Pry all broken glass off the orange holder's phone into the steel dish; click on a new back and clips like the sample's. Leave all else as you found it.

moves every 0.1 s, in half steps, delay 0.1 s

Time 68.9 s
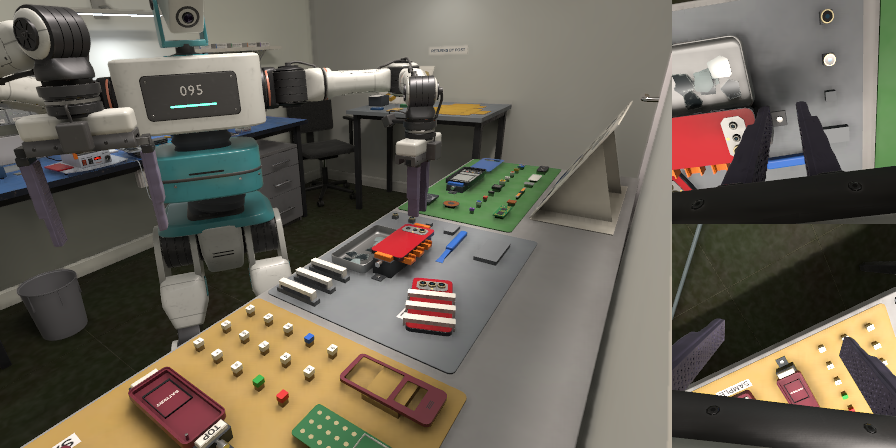C523 R415559382500600500595500530128e346502411 L543590467500600500560500580028e544520540

L501530580e468514577
L502528557e475516553
L501520533e486508530
L499510515
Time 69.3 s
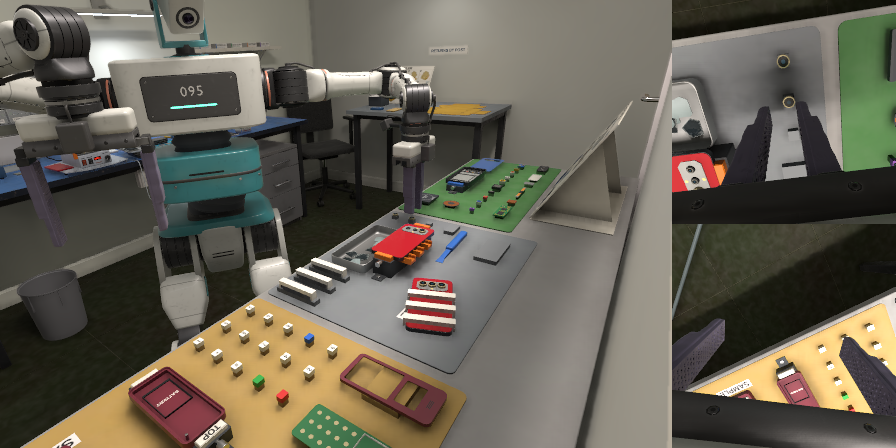C523 R415559382500600500595500530128e346503411 L543595482500600500560500580028e538523557

L501504504
hold
hold
L500512502
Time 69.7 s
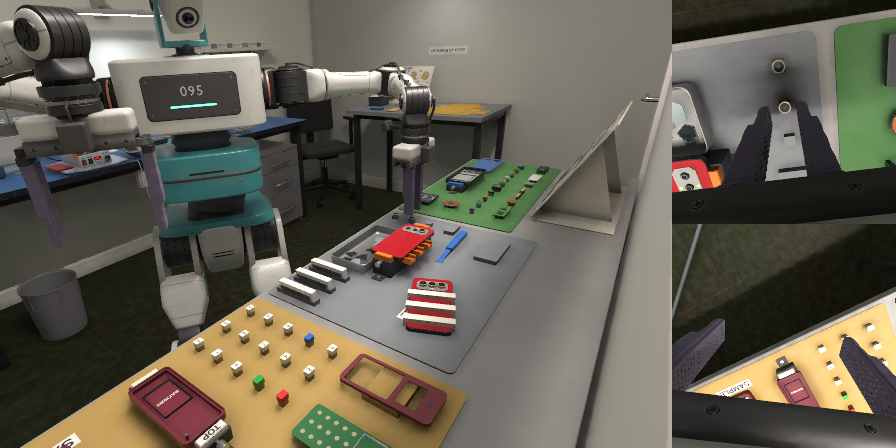C523 R415559382500600500595500530128e346503411 L543596483500600500560500580028e537523558

L499522504
L498524502
L500520500
L500512500
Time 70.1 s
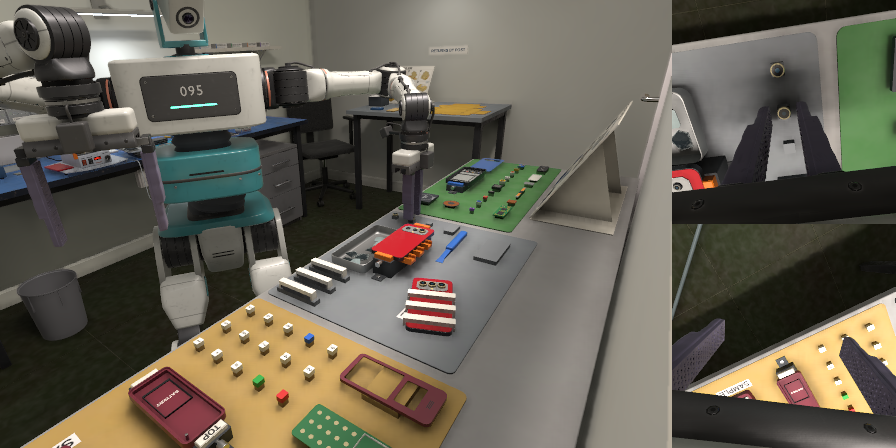C523 R415559382500600500595500530128e346503411 L543600484500600500560500580028e537523558

hold
hold
L500500500500500500472
hold
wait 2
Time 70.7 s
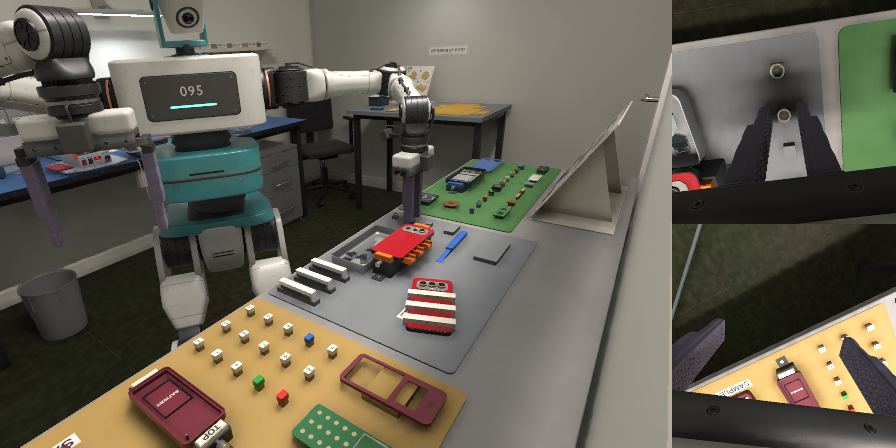C523 R415559382500600500595500530128e346503411 L543601484500600500560500580028e537523558

hold
hold
L500498500
L500486500
